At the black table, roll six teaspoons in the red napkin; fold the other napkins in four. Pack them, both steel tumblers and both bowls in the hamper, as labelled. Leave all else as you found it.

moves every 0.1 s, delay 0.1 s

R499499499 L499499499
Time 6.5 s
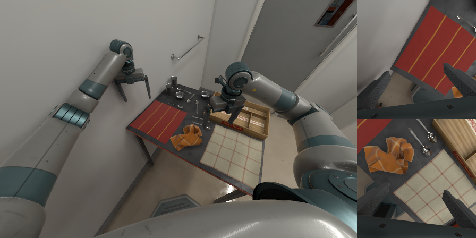C551 R548619341500600500598500521128e623586324 L439618388500600500598500521128e401582318 E488550

R499497499 L499497499
R499491499e499493501 L500491499e502492501
R499483498e499485501 L500483498e501484501
R499474498e499477501 L500474498e501476501
R499469498e498473502 L499469498e501471501
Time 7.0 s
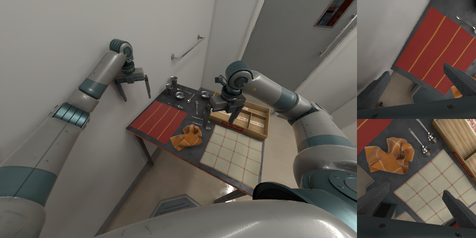C551 R548619341500600500598500521128e623586324 L439617388500600500598500521128e401582318 E488550

R499468499e498472502 L499468498e502470502
R499470499e498473501 L499470499e502471501
R500471499e499473501 L499472499e502472501
R500472499e499475501 L499473499e502473501
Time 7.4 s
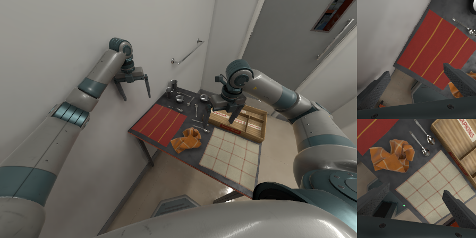C551 R548618341500600500598500521128e623586325 L439616388500600500598500521128e401581318 E488550

R499473499e499475501 L499473498e502474501
R499474498e498476501 L499473498e502474501
R499474498e498476501 L500474498e502474501
R499475498e499477500 L500476498e501475501
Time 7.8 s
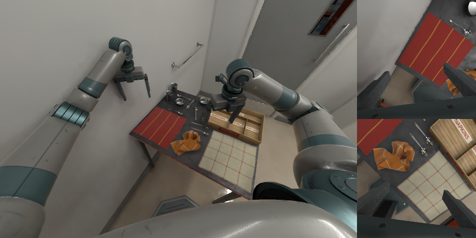C551 R548618341500600500598500521128e623585325 L439616388500600500598500521128e401581318 E488550

R499477499e499477500 L500477498e501476500
R499481499e500479498 L499481499e501478499
Re500486498 L499488499
hold
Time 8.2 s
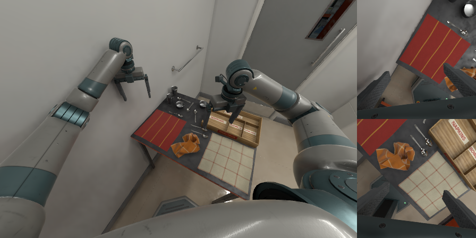C551 R548618340500600500598500521128e623586324 L439616387500600500598500521128e401581318 E488550

hold
hold
hold
L499498498
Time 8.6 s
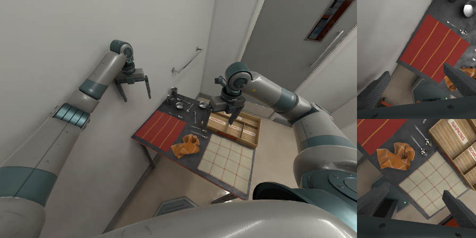C551 R548620341500600500598500521128e623586324 L439618388500600500598500521128e401582318 E488550

hold
R499498498 L502503493500499500489e498502498
L507513483500497500500e490505494
L513523472500495500481e482509489
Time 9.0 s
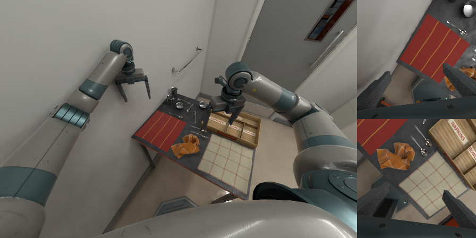C551 R548620340500600500598500521128e623586324 L439618387500600500598500521117e401582318 E488550

L516529466500493500500e478508487
L517531463500493499488e478507487
L512532463500492499500e477503487
L508531463500492499489e479500489
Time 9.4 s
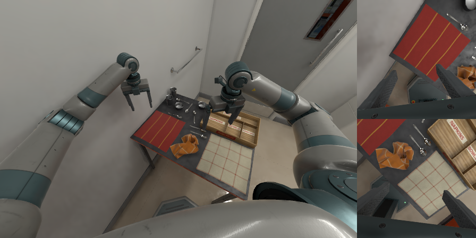C551 R547620340499600500598501521128e620586324 L445628376499600500596501528094e392585314 E488550

R492497498 L494500499500500499500 B500500500
L494502497
hold
hold
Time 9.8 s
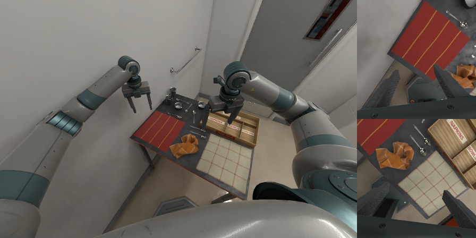C551 R546620341500600500598500521128e619587325 L446629376499600501596501527083e391586314 E488550

hold
L497500500500500500500
Le509506502
Le513512501
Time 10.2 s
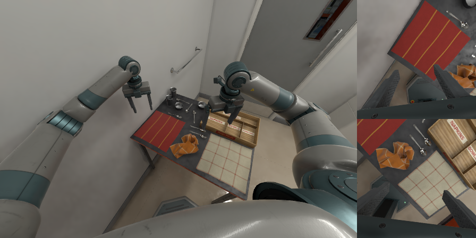C551 R546620341500600500598500521128e620587326 L446629376499600501596501527083e391586314 E488550

Le515517500
L497501500e513516499
Le513516499
Le501496502
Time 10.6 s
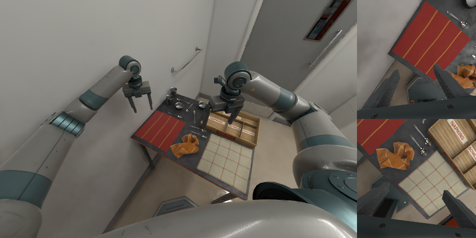C551 R547620341500600500598500521128e622587325 L447629376499600501596501527083e394587314 E488550

hold
R502499497 L502497497 B500500500
L501500498500500500500
hold
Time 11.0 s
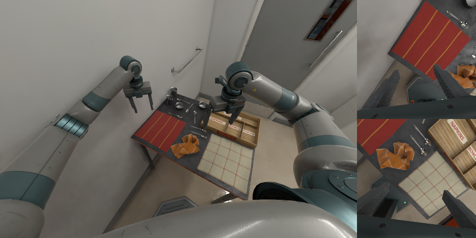C551 R548620341500600500598500521128e623586324 L448629375499600501596501527083e397590313 E488550

hold
hold
hold
B496495500
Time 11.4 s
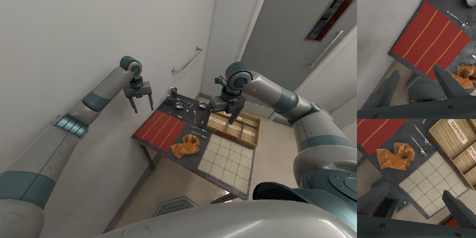C551 R548620340500600500598500521128e624586324 L448629375499600500596501527083e397590313 E488550

B487485500
B478474500
B474471500
B479476500
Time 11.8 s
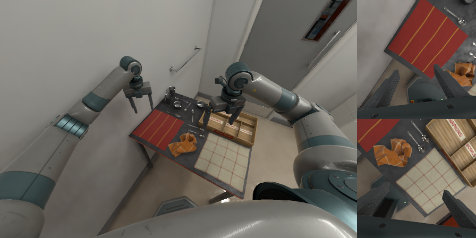C551 R549620340501600500598500521128e624586324 L449630374500600500596500527083e397590313 E488550

R501499499 B489487500
hold
hold
hold
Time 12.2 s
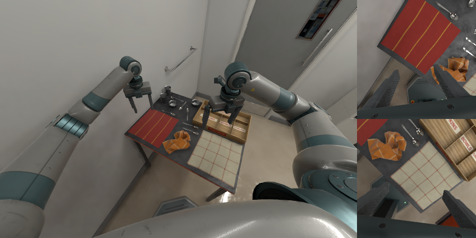C551 R546620341500600500598501521128e621587325 L446629376499600501596501527083e395590314 E488550

hold
L507495494
hold
hold
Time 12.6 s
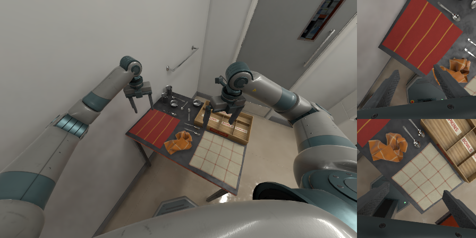C551 R548619340500600500598500521128e623586324 L448629375499600501596501527083e397590313 E488550

hold
hold
hold
hold
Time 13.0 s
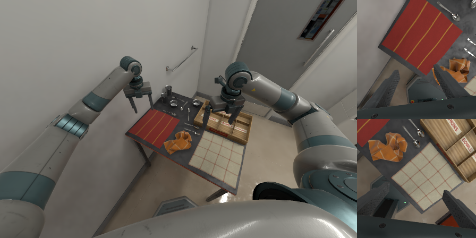C551 R548620341500600500598500521128e623586324 L448630375499600500596501527083e397590313 E488550

hold
L500499498
L500501498
L500504498
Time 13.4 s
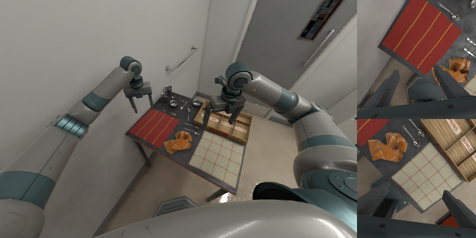C551 R548620341500600500598500521128e623586324 L448629375499600501596501527083e397590313 E488550

L502507496500501499500
L504510494500501498500e504512496
L506513492500502498500e505517494
L508516491500502497500e506520493
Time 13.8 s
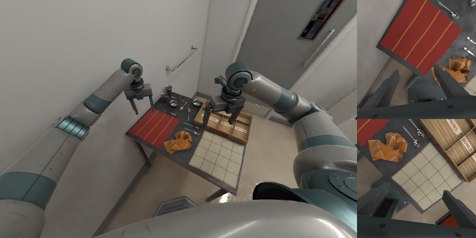C551 R548620341500600500598500521128e623586324 L449632374500600500596499526083e397592312 E488550

L509520489501502497500e506523491
L511523488501502496500e506526489
L512526485501502496500e507530486
L513528484501502496500e508532484
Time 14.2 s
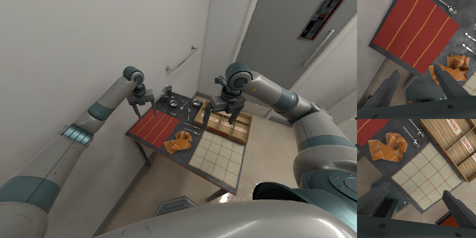C551 R548620341500600500598500521128e623586324 L452639371504600501597496524083e399600309 E488550

L514530482501502495500e510535481
L515531480501502495500e510536478
L515533478501502494500e511538475
L515534475501501494500e512539472
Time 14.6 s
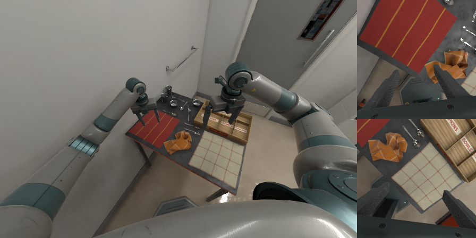C551 R548620341500600500598500521128e623586324 L457649365510600502597490522083e401611303 E488550

L514535473501500494500e513541468
L513535472501500494500e514541465
L512535470501499494500e515541462
L512535468501499494500e515540458
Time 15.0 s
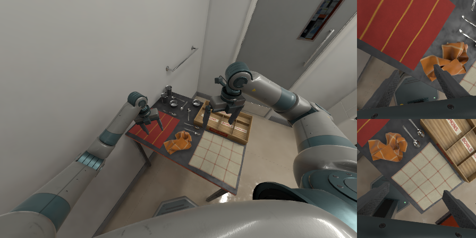C551 R548620341500600500598500521128e623586324 L462661357517599502596483521083e405625292 E488550

L510535466501498494500e516539455
L509534464501497495500e517538451
L506533463501496495500e518536448
L504533461501495496500e518533445
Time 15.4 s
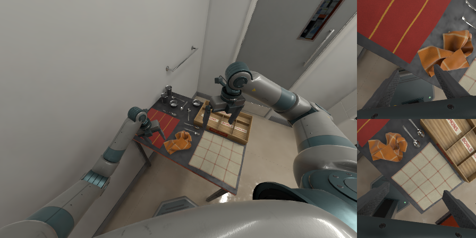C551 R548620341500600500598500521128e623586324 L466673346523597504594476523083e410638277 E488550

L501532460501495496500e518530443
L499531457501494497500e518528441
L496530456501493498500e519525439
L494528454500493499500e520521438
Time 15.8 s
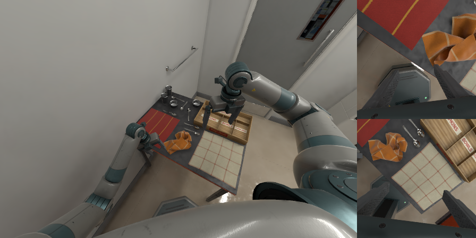C551 R548620341500600500598500521128e623586324 L466684333527596507592472529083e416649258 E488550

L491527453500493500500e520516438
R499499499 L488526451499492501500e519513438
L485525450499492502500e519509438
L483523450498492502500e519506439
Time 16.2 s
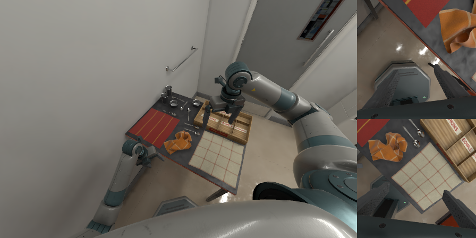C551 R548620341500600500598500521128e623586324 L463693317527596509589472537083e423656236 E488550

L482520449498492503500e519502440
L480518448498492504500e518499441
L479516447498492505500e517496443
L478514448497493505500e517494446
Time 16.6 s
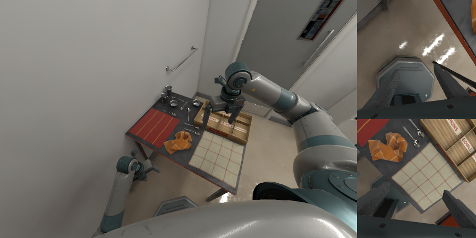C551 R548620341500600500598500521128e623587325 L457700300523597509586475545083e429657215 E488550

L478512449497493506500e516492449
L478510450496494506500e515490452
L479508451496494506500e514489455
L479506453496495506500e513488458
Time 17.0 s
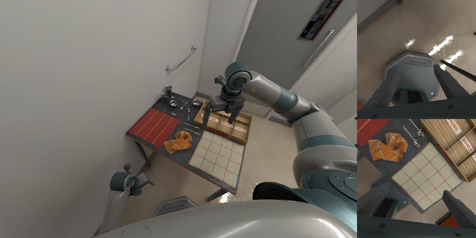C551 R548620341500600500598500521128e623587325 L450704284517598507583482553083e434655197 E488550

L480505455497495506500e512487461
L480503458497496506500e511487465
L482501462497496506500e510487469
L484500466497497505500e509488474
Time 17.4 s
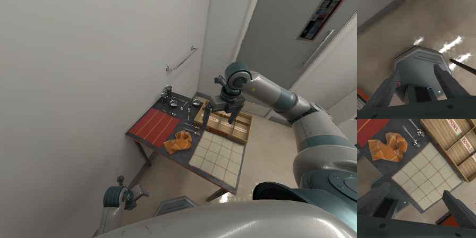C551 R548620341500600500598500521128e623587325 L444706269510599504581489558083e438650183 E488550

L486500470497497505500e507489478
L488500473497498504500e506491481
L490499478e505492485
L492499483498499502500
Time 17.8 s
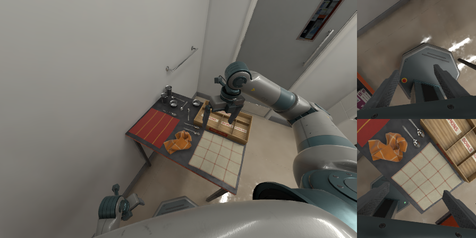C551 R548620342500600500598500521128e623587325 L439706259504600501579496561083e441646175 E488550

L494499488499499502500
hold
hold
hold
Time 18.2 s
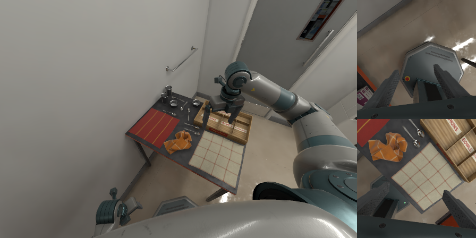C551 R548620342500600500598500521128e623587325 L437706256503600500579498562083e442644171 E488550

hold
hold
L499499498
hold
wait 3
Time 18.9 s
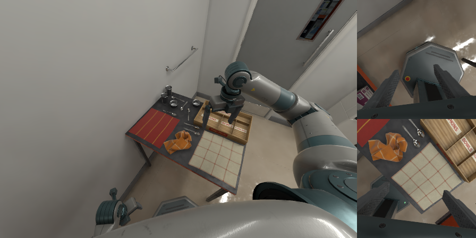C551 R548620342500600500598500521128e623587325 L437706255502600500579498562083e442644171 E488550

B506501500
B518504500
B532507500
B544510501
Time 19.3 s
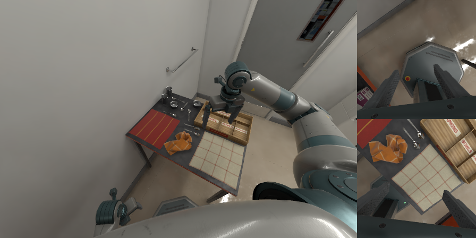C550 R547619342500600500598500521128e622587326 L437705257502600501579498562083e441644172 E488550

B554512501
B559514501
B560514500
B557513500
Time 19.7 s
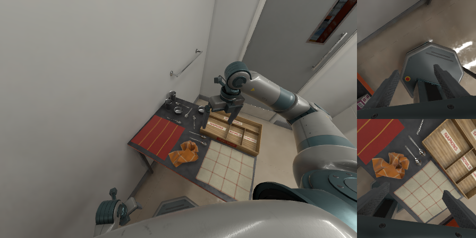C551 R548620342500600500598500521128e624587322 L437706255502600500579498562083e443644168 E488550

L500499497500500500500 B550511500
B540509501
B528506501
B514503500
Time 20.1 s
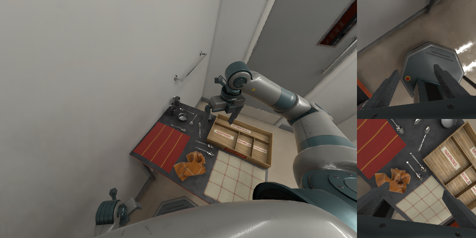C551 R548620341500600499598500521128e624586322 L438706254503600500579498562083e443644168 E488550

hold
hold
hold
hold
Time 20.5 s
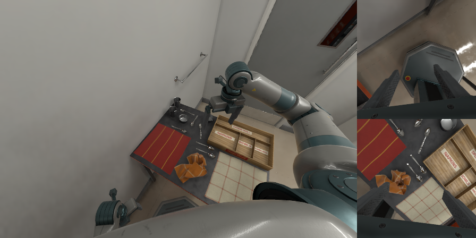C550 R548619341500600500598500521128e623586326 L437705255502600500579498562083e441644171 E488550

hold
hold
hold
hold
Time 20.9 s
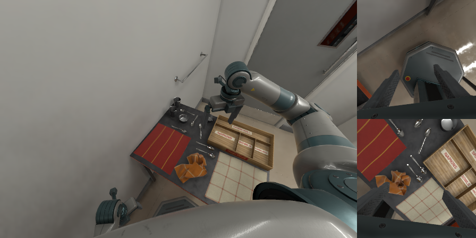C551 R548620341500600499598500521128e623587325 L437706255502600500579498562083e442644171 E488550

hold
hold
hold
hold
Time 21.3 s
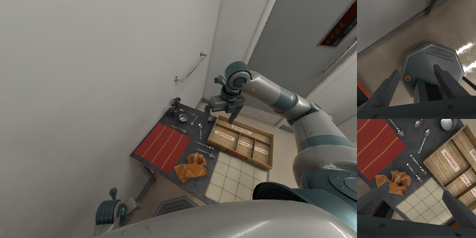C551 R548620342500600500598500521128e623587325 L437706255502600500579498562083e442644171 E488550

hold
R498499497500500501500
R496500496499500502500
R493501494498501504500
R489502492497502505500e502500498
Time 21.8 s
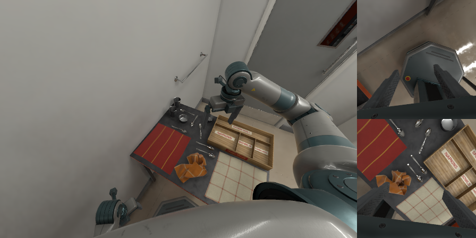C551 R547620341499600500598501521128e623587325 L437706255502600500579498562083e442644171 E488550

R486502490496502507500e504500496
R484502488496502508500e506500495
R481502487495503510500e506501494
R478501485494504512500e507501493
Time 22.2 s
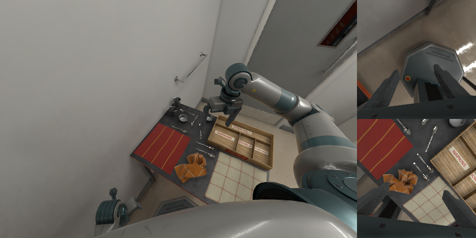C551 R543621339492600495598509518128e624587324 L437706255502600500579498562083e442644171 E488550

R476500483492505513500e508501492
R473498481491505515500e509501490
R471496480490506516500e510502489
R469493480489507517500e511502489
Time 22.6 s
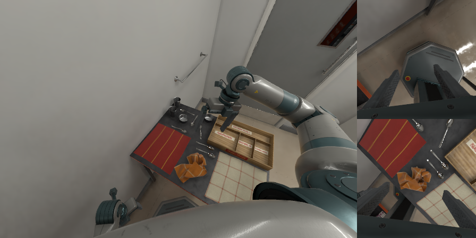C551 R536621334478597488596524512128e627587321 L437706255502600500579498562083e442644171 E488550

R468489480488509518500e511501488
R466485480487510519500e512501487
R465481481486511520500e513500486
R464477483485513521500e514500485
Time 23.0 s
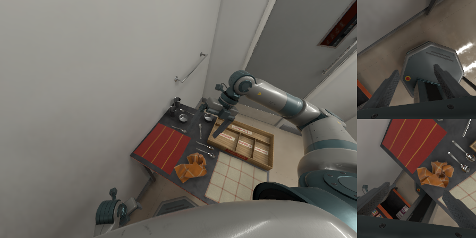C551 R525618327457588479590543499128e630588318 L437706255502600500579498562083e442644171 E488550

R465473486483514522500e514500484
R466468490482516523500e514500483
R468464495481517523500e515499483
R470460500480519523500e514498483
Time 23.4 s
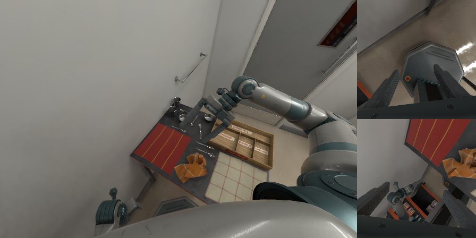C551 R514610323434570473575561476128e634588313 L437706255502600500579498562083e442644171 E488550

R473457507479520523500e514497483
R477455514478522523500e514497482
R482455521477523523500e514496482
R487455528476524523500e514496482
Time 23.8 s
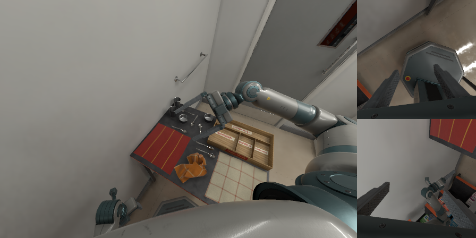C551 R504597324413544477549568445128e639587308 L437706255502600500579498562083e442644171 E488550

R493457535474525523500e513496482
R499460541472527522500e512497482
R505466547471528522500e511497483
R511472552469529522500
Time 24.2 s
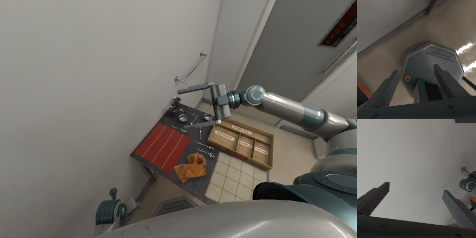C551 R502582336401515496512556418128e643585302 L437706255502600500579498562083e442644171 E488550

R517479556467529522500
R523487560465529522500
R529496562462529523500
R534506563460529524500
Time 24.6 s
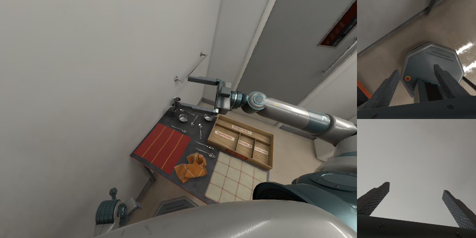C551 R507574354404494527472519406128e646584297 L437706255502600500579498562083e442644171 E488550

R538517562457530525500
R540528560455530526500
R541540557453530528500
R541552551452530529500
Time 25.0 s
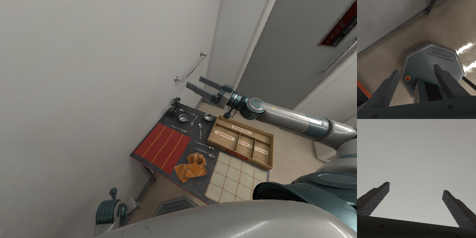C551 R519578376422491561445464425128e647586295 L437706256502600500579498562083e441644171 E488550

R540563543451530530500
R538572532451530529500
R533580520451531528500e484523508
R528584507452531526500e483522509
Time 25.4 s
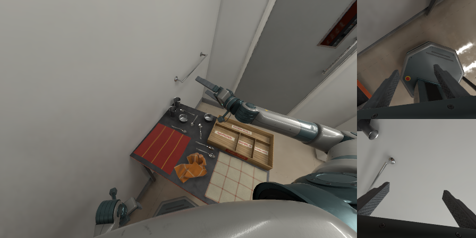C551 R533598392447511584450416479128e643593295 L437706255502600500579498562083e441644171 E488550

R522586495453530524500e481522510
R517585483455530521500e481523509
R513582472456529518500e481522509
R509576462458528515500e481521509
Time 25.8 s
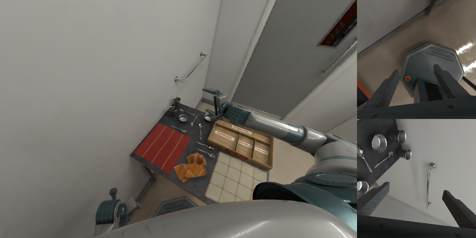C551 R542627393469546583480411542128e638601298 L437706255502600500579498562083e442644171 E488550

R506569455460526511500e481519509
R504561450463524508500e482518507
R502553447466522505500e482517507
R501545446468520503500e483516506
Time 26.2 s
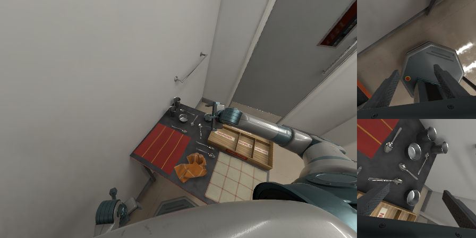C551 R545652379483577562512440579128e632607300 L437706255502600500579498562083e442644171 E488550

R500537446470518501500e484514506
R500530448473516499500
R500523451476514498500
R500518455478512498500
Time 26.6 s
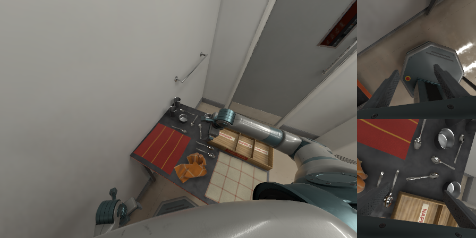C551 R546666361491594534533471590128e627612301 L437706255502600500579498562083e442644171 E488550

R500512459481510497500
R500509464484508497500
R500506469486506497500
R500504475489505497500
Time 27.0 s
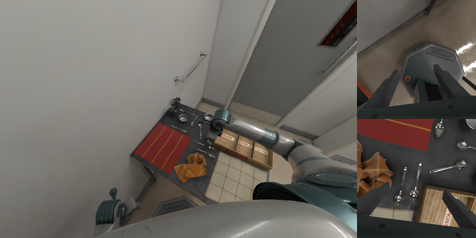C551 R546671347496599512544490589128e623616302 L437706255502600500579498562083e442644171 E488550

R500502481491504498500
R500501487494503498500
R500500492
hold
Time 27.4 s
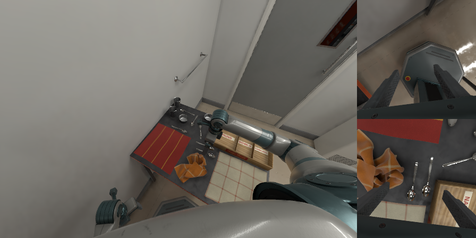C551 R546673340499600501548499588128e621617302 L437706255502600500579498562083e442644171 E488550

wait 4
R499499499
R499498498
hold
hold
